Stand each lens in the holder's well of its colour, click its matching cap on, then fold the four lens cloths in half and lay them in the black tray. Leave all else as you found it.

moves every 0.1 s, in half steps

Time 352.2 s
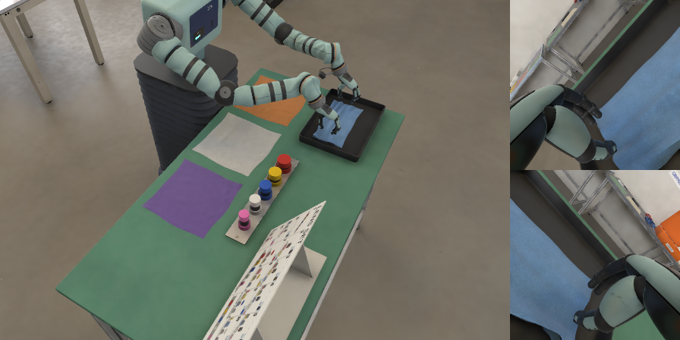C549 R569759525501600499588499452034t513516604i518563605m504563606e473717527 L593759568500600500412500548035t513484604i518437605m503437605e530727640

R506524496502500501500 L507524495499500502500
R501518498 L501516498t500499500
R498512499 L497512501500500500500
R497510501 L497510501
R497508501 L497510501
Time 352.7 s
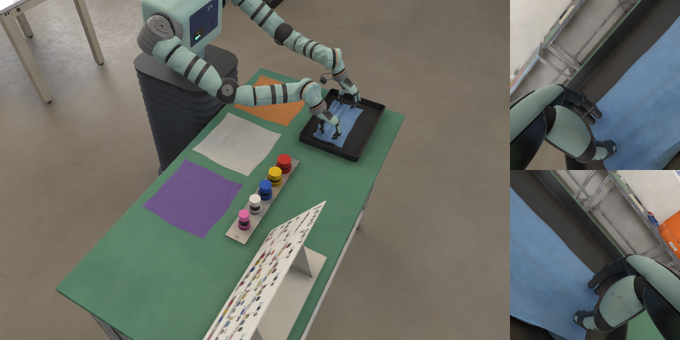C549 R570764524500600500588500452034t513516604i518563605m504563606e474717530 L594764567500600500412500548034t513484604i518438605m503437605e529727639

R496510500 L497510501
R497510501 L497508501
R497506501 L497506501
R496504500 L497504501
R495502502 L497502501
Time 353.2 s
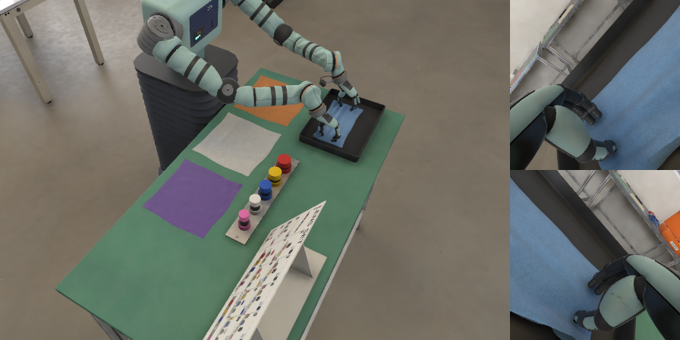C549 R570767524500600500588500452034t513516604i518563605m504563605e474717530 L594767567500600500412500548034t513484604i518438605m503437605e529727638

L496500500
R494498504 L495498502
R492498503 L492498503
R489498504 L491498505
R488498505m500499500 L490498506
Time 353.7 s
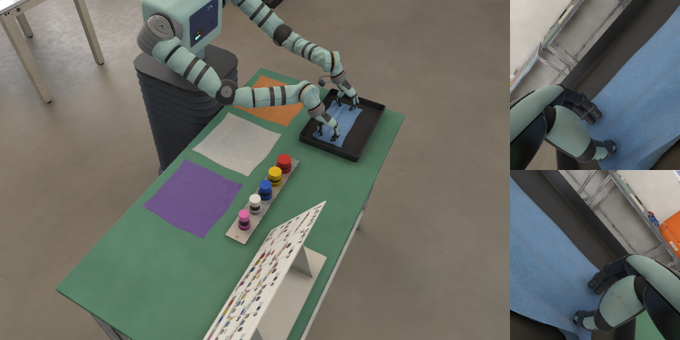C549 R569767525501600500588499452034t513516604i518563605m504563605e473719530 L593767568500600500412500548034t513484604i518438605m503437605e528728639

R488498505 L490498506
R488498505 L488498505
R489498504 L488498505m500501500
R489500504 L491498505
R489498504 L491498505
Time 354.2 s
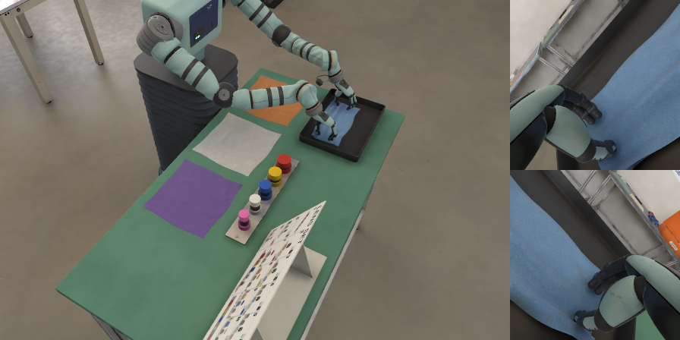C549 R567767526501600500588499452034t513516604i518563605m504563605e471721529 L591767569500600500412500548034t513484604i518438605m503437605e527730641

R491498505 L491498505
Lm501502501
hold
L497498501
hold
Rm500498499 Lm500501500
hold
R497496501 L497498501
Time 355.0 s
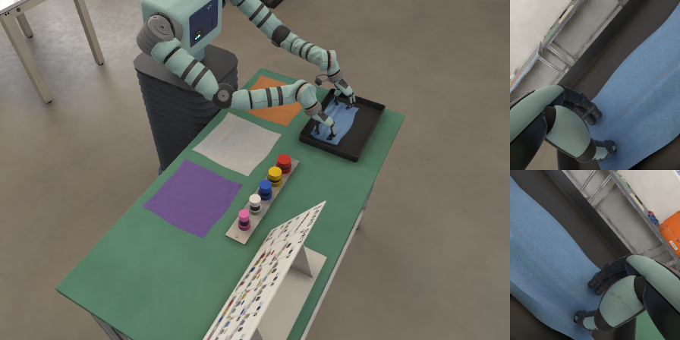C549 R566767526500600500588500452033t512516604i518563605m504562605e471722528 L590767570500600500412500548034t513484604i518438605m504438606e527731642

R497492501 L497494501m499501500
R497484501m500501501 L497486501
R496478500 L497478501
R496474500 L497472501
R495470502t500499500i500501500m500501500 L496468500t500501500i500499500m500498499
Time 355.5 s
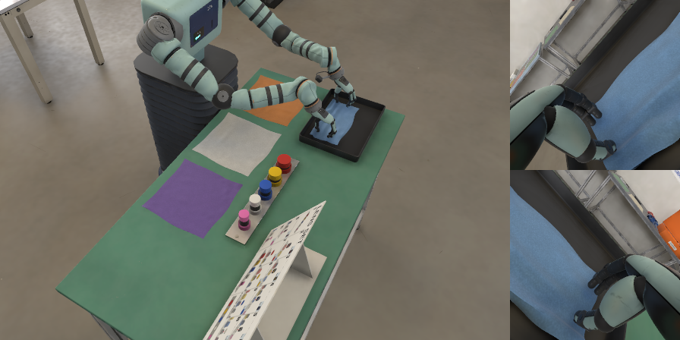C549 R566763526500600500588500452034t512516604i518563605m503563605e471721527 L590763570500600500412500548033t513484604i518438605m503438606e527731642

R491468505e503492490 L492468503
R488468507t500498500i500502500m500502500 L486468506t500503501i500497501m500497500
R481466511t500498500i500502500m500502500 L480466513i500498500e504500511
R475466515t500497500i500503500m500503500 L474466516t500503500i500497500m500497500
R469470518m500503500 L468470520t500502500
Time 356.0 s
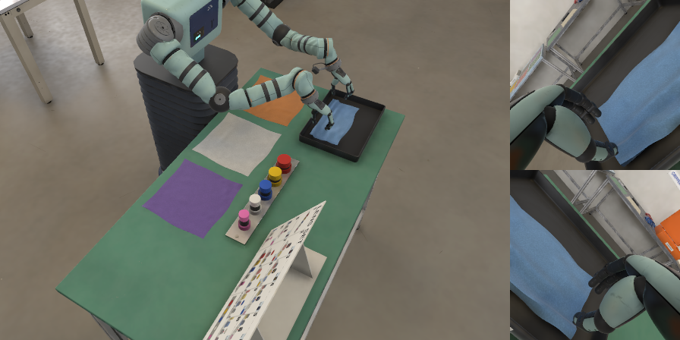C549 R561755529501600500588499452039t512514604i518565605m503565605e468722525 L585755572500600500412500548040t513487605i518434605m503435605e527731644

R463476522t500497500i500503500m500503500 L464476525t500502500i500498500m500497500
R456484526t500497500 L457484528t500503500i500498500
R450490529t500497500i500503500m500502500 L451492532t500503500i500497500m500497500
R447496532t501497500m500502500 L449496537t500503500
R443500535i500503500m500503500 L445498540502498501500i500497500m500497500
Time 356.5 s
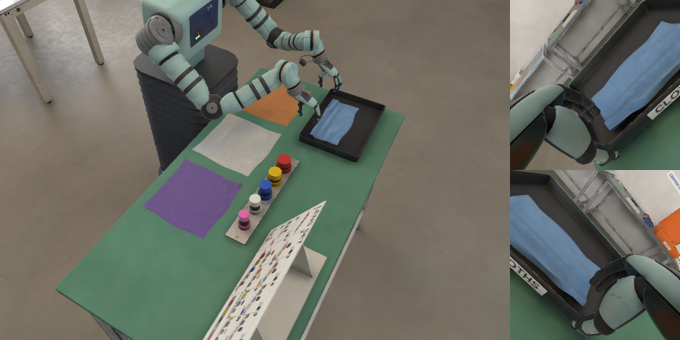C549 R549752536501600500588499452046t512510604i518569605m503569605e461731524 L573752581500600500412501548047t513490605i518431605m503431605e522739651

R442500536501498503500t500497500m500503500e471530504 L445500540t500502500
R443500535i500502500 L445500540t500503500i500497500m500497500
R446504534t500497500i500502500m500502500 L447504536
R451508532i500503500m500502500 L450508534t500503500i500497500m500497500
R456512527t500498500i500502500m500502500 L457512530e473518529
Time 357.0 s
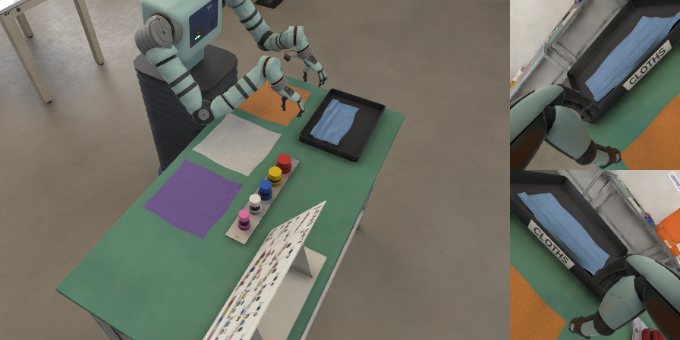C549 R534754545501600500588500453053t513507604i518572605m503572605e452740527 L559754591500600500412501547054t512494605i518427605m503427605e512747659

R462516524i500502500m500502500 L461516525499498502500e475514528
R471518519 L468518520
R476518513t500499500 L476518513502500501500
R482514509 L483514507
R490506506 L488506505
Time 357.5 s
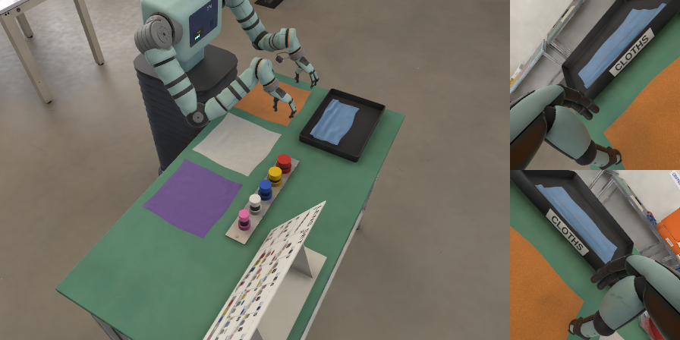C549 R528759549500600500588500453055t513505604i518574605m503573605e446744529 L552759595500600500412500547055t512494605i518427605m503427605e506750665

hold
R497498501 L497498501
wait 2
R497500501 L498500499
R497506501 L500506500
R499514502 L500514500
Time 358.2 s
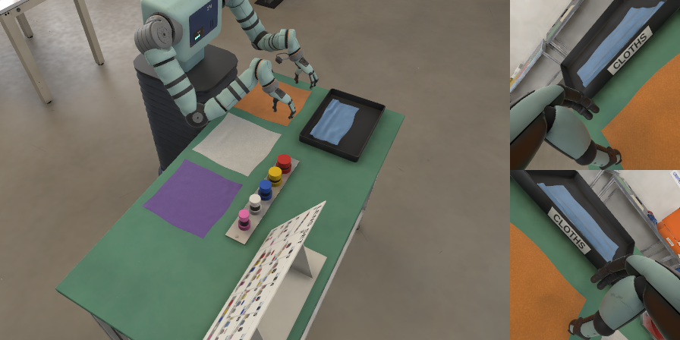C549 R527760549500600500588500453055t513505604i518574605m503573605e445745529 L552760595500600500412500547055t512494605i518427605m503427605e505751666

R501520503 L502520501
R501522503 L502522501500502500500
R499522502 L502522501
R499520502500502500500 L499520502
R499514502 L497514501
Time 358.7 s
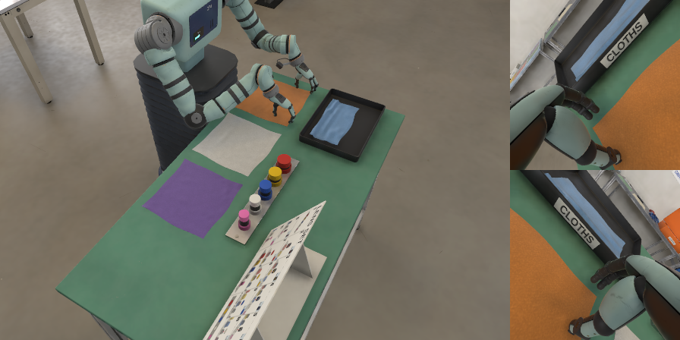C549 R528766550500600500588500452055t513505604i518574605m503573605e444745528 L553766595500600500412499548055t512494605i518427605m503427605e505751669

R497510501e500496491 L498510499
R497508501e498496490 L500506500
L498504499
R498500499
hold
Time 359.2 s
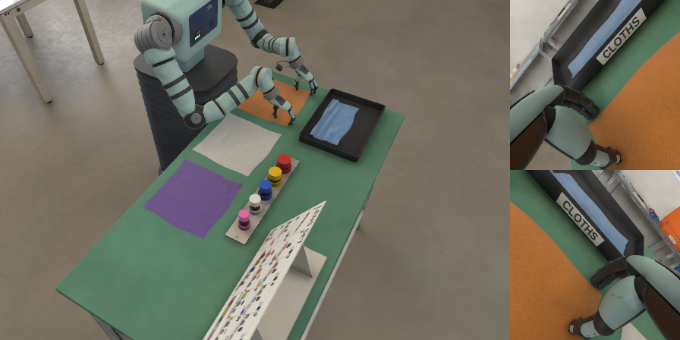C549 R528769550500600500588500452055t513505604i518574605m503573605e443745527 L553769595500600500412500548055t512494605i518427605m503426605e504751670

Lm501500500
Rt500504500i500497500m500497500 Lt500497500i500503500m501503500
Rt500506500i500495500m500495500 Lt500495500i500505500m501505500
Li500505500m500505500
Rt500505500i500495500m500495500 Li500505500m500505500
Rt500505500i500495500m500495500 Lt500496500i500505500m500505500
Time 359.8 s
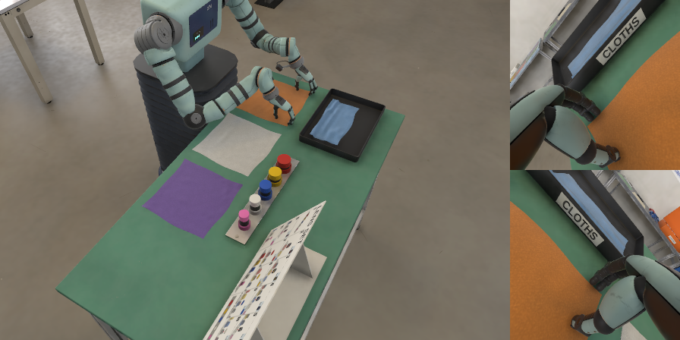C549 R528769550500600500588500452045t513511604i518569605m503569605e443745527 L552769595500600500412499548048t512492605i518432605m504431605e504751670

Ri500495500m500495500 Lt500496500i500505500m500505500
Rt500504500i500495500m500495500 Lt500496500i500505500m500505500
Rt500504500i500495500m500495500 Lt500496500i500505500m500505500
Rt500504500i500495500m500495500 L499500502t500495500i500505500m500505500
Rt500504500i500494500m500495500 Li500505500m500505500
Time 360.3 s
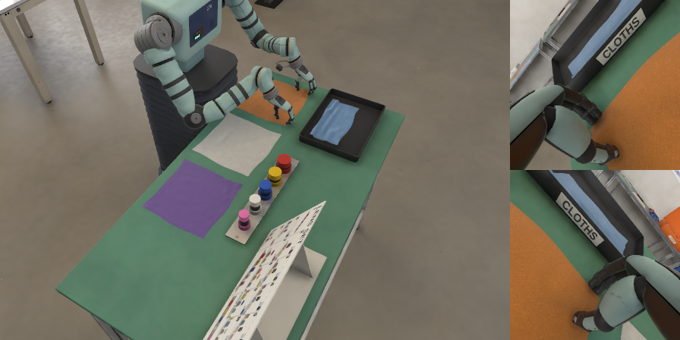C549 R528768550500600500588500452035t513515604i518564606m504562605e443745527 L552768595500600500412500548039t512489605i518437606m504438605e504751670

Rt500504500i500494500m500495500 Li500506500m500505500
Rt500504500i500494500m500495500 Lt500495500i500506500m500505500
Rt500504500i500493500m500495500 Lt500495500i500506500m500505500
Rt500504500i500493499m500495500 Lt500494499i500507499m500505500
Rt500504500i500492499m500495500 L497500501t500494500i500508499m500505500
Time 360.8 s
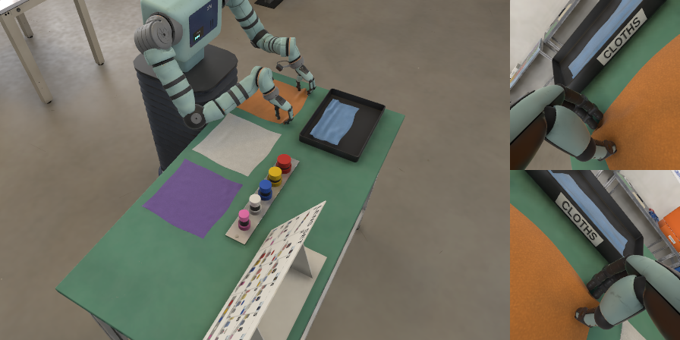C549 R528768549500600500588500452024t513520605i518559606m504555605e444745527 L553768595500600500412500548028t512483604i518440606m504446605e504751670

Rt500505500i500491499m500495500 Lt500494500i500508499m500505500
Rt500505500m500495500 Li500506500m500505500
Rt500505500i500495500m500495500 Lt500494500i500505500m500505500
R500500500t500506500i500495500m500495500 Lt500494500i500505500m500505500
Rt500507500i500495500m500495500 Lt500493500i500506500m500505500
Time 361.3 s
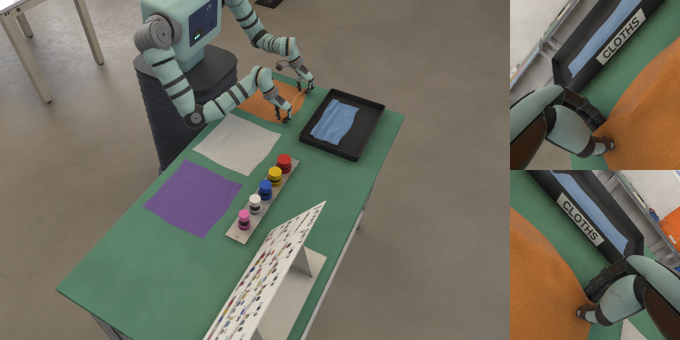C549 R528768550500600500588500452013t512523605i518549605m504548605e444745527 L552768595499600500412499548016t512479605i518450605m504452605e504751670

Rt500504499i500495500m500495500 Lt500492499i500506500m500505500
Rt500503499i500495500m500495500 Lt500496499i500506500m500506500
Ri500495500m500495500 Li500506500m500506500
Ri500494499m500494499 Li500506499m500506499
Ri500494499m500495500 Li500506499m500501500
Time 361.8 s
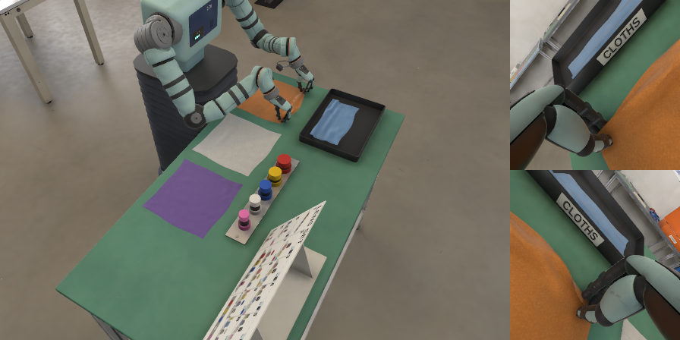C549 R528768550499600500588501452006t512523605i518542605m504541605e444745527 L553768595500600500412499548004t512475604i518458605m504459606e505751669

Rt501506499i499498499m500499499 Lt500496499i499502499m500501499
Rt501511498i499497499m500499499 Lt501492499i499503499m500502499
Rt501515497i499494498m500497498 Lt501488497i499505498m500505498
hold
Lt501489497
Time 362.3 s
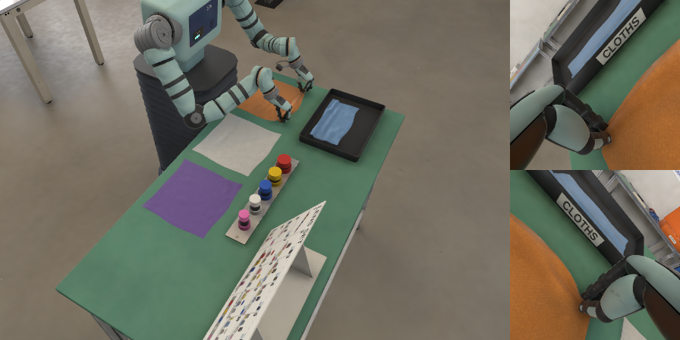C549 R528768550500600500588500452000t513530605i518540605m503540605e444745527 L552769595499600500412499548000t513472604i518461604m503461604e504751670

Rt501510497m501495499 Li499505498m500503499
Ri499493497
Rt500511497m501495498
hold
Lt501489497
hold
hold
Lm501503499
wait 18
R497500501 L500498500
R497496501501500498500 L500496500499500497500
R500492500499500497500 L500490500
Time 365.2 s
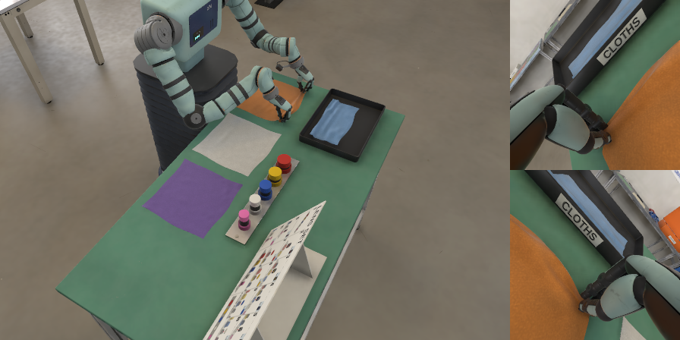C549 R528768550500600500588500452000t514530605i519540605m504539606e443745527 L553768595500600500412500548000t513472604i517461604m504462605e504751670

R500486500 L497484501499500497500
R499482502499500497500i498492497 L498480499497500496500
R498478499497500496500 L500478500497500496500
R501476498497500496500 L501476498497500496500
R504472497498500495500t500511496 L504472497497500496500
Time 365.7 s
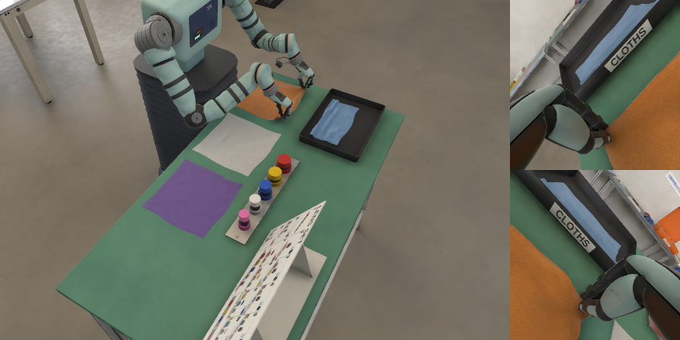C549 R529763549503600498588496452000t514530605i519539605m504538605e444745527 L553763594503600498412504548000t513472604i517461604m504462605e505751669

R504468495496500494500 L506470496496500494500
R507466495496500494500 L507466495496500494500
R509466495496500494500 L507464495496500494500e516492494
R507464495495500493500 L507464495497500492500
R509464495495500493500 L510464494497500492500
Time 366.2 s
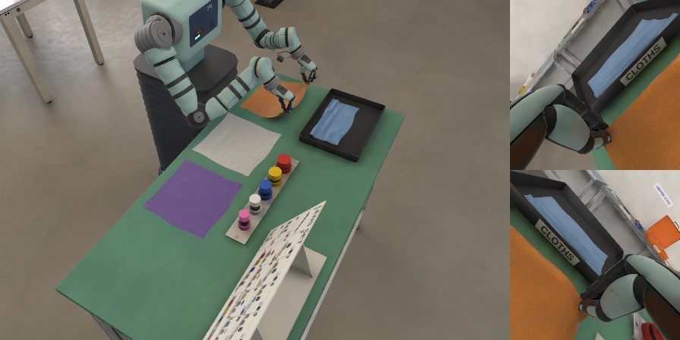C549 R531754548509599495587489452000t514529605i519539604m504538605e447743527 L556754593510599495413511547000t513472604i517461604m504462605e508749667

R512464493497500492500 L512464493495500493500
R514464489497500492500e515484487 L513464491495500493500
R516466490495500491500e516482486 L516464490495500491500
R516466490495500491500e517484488 L517466488495500491500
R517466488495500493500 L517466488495500491500
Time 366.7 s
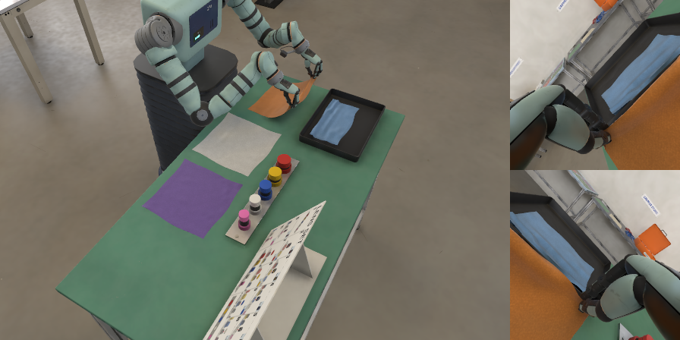C549 R537745545517598491586481453000t514529605i519539604m504538605e451740525 L561745590517598491414519547000t513472604i517461604m504462605e512747664

R516468490495500493500 L516468490497500492500
R512472493496500494500 L515472492496500494500
R507480495498500495500 L509480495
R504486495 L504486497497500496500
R501490498499500497500
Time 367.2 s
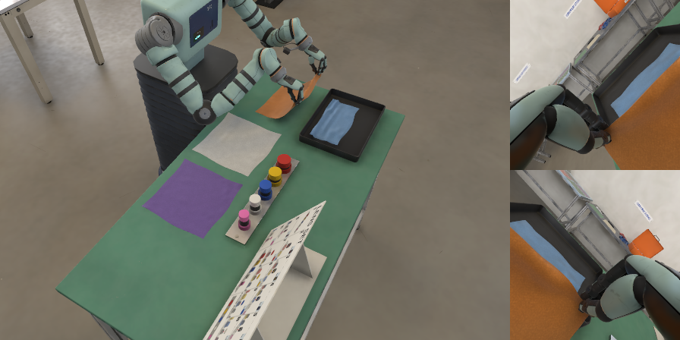C549 R540740543521597489585476453000t513529605i519539604m504538605e454737524 L565740588521597488415524546000t513472604i517461604m504462605e515745662

hold
L497496501
hold
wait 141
R495498502 L495498502
R488498505 L491498505
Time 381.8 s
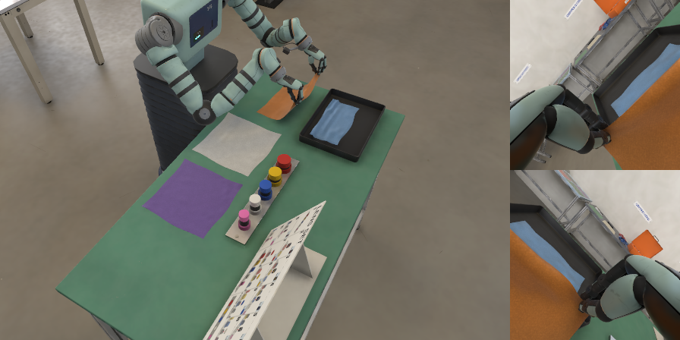C549 R539740543522597489585476453000t513529605i519539604m504538605e453737524 L564740588521597488415524546000t512472604i517461604m504462605e515745663

R481500511498502499500 L484498510501502498500
R475502515 L475500515499502497500
R468502520499502497500 L469502518
R464502523e480516508 L468502520499502497500
R464504525498502499500 L467504522
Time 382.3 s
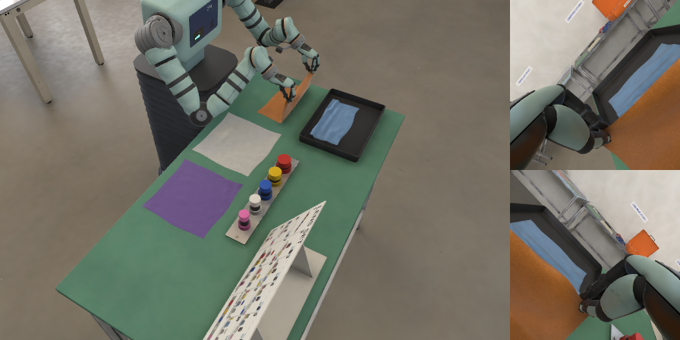C549 R532741548523596487584474452000t513529605i519539604m504538605e449741526 L557741593523596487416527547000t512472604i517461604m504462605e511748667

R464508523498502499500 L468506520498502499500
R464510523500502500500 L469510518500504500500e484506528
R465512521 L471514519e486504529
R467516522501504503500 L472516520501502503500
R467518522 L472516517501504503500
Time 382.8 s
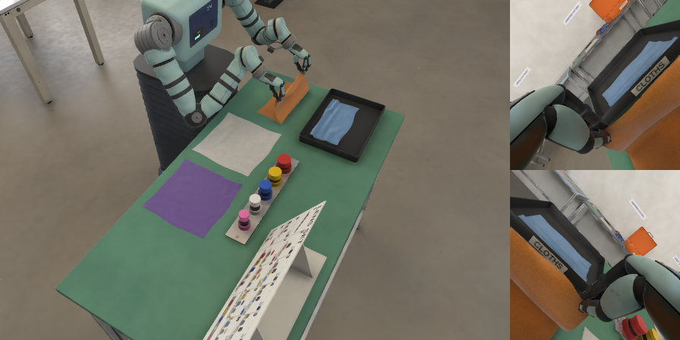C549 R523745554522597487583474450000t513529605i519539604m504538605e443747531 L549745598522597486417526550000t512472604i517461604m504462605e505750675

R469518523501504503500 L473518518501504503500
R470518521501504503500 L473518518503504504500
R472518517503504504500e481512511 L477518515
R474520516 L478518514503502504500
R477520515501502503500 L480518513503502504500
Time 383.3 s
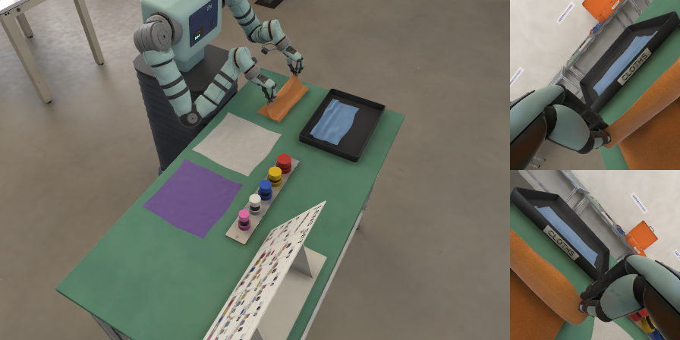C549 R515751559520597487582477447000t513529605i519539604m504538605e437751536 L543751602519597488418523553000t512471604i517461604m504462605e499751682

R479518516503502504500 L480518513503502504500
R479518516503502504500 L480518513
R480518515503502504500 L482520514501502503500
R478518514 L483518512501504503500
R480518513501502503500 L483518512503502504500
